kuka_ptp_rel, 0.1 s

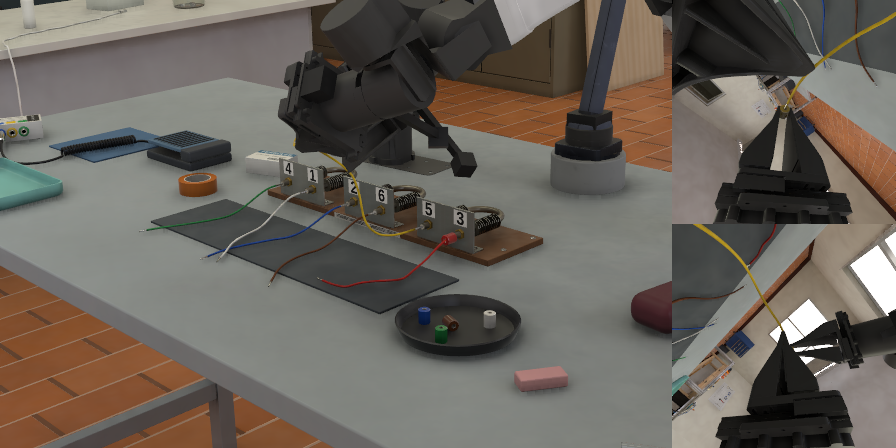R joints 47 -2 136 -18 133 52, 412 -59 940, 95 1 -32, 17 84 52, 0. L joints 28 35 78 12 38 22, 462 -79 973, 7 -93 -35, 61 32 -73, 11. Camera 1302 758 1293, -68 -65 -33, -68 73 -4

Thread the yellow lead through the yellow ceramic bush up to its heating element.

R: PTP_REL {A1 0.00, A2 0.00, A3 0.00, A4 0.00, A5 0.19, A6 0.23}
L: PTP_REL {A1 0.00, A2 0.00, A3 0.00, A4 0.00, A5 0.00, A6 0.25}
L: GRIP(7.2)
